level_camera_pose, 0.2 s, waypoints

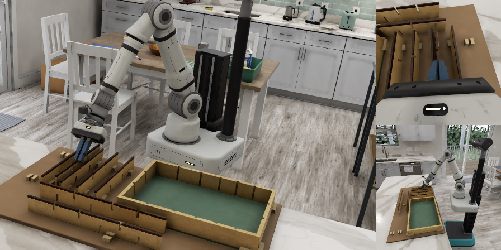R -296 747 1447, -23 73 -64, -94 0 33, 5. Base. Camera 835, 4 38 93, 99 -11 0
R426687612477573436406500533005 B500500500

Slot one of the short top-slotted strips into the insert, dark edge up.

R426684612477573436406500533001
